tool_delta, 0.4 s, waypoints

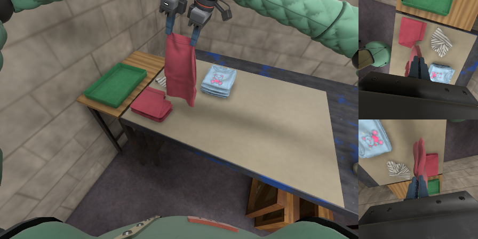R 56 296 613, -20 97 9, -41 0 -91, 5. L -40 272 657, -21 97 9, 42 1 91, 3. Base. Head 0 52. Camera 1520, 0 79 61, 100 0 0

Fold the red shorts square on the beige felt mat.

R509496500500501501495 L492504500499499500503 B500500501
